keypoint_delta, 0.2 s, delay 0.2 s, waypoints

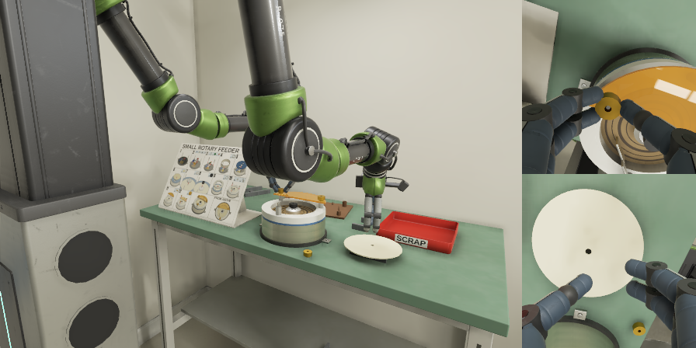R 300 310 812, 0 100 0, -29 0 -96, 31, tips 0 -25 145, 12 24 147, -12 24 147. L 69 272 1067, -7 100 2, 92 7 -38, 15, tips 0 18 145, 12 -14 146, -12 -14 146. Base. Camera 409, 0 20 98, 100 1 0

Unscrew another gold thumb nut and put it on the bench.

R499500500502499504499499496t500500500i500501500m500500500 L498499504492499511517501470t500490497i500506498m500508497 B500500500
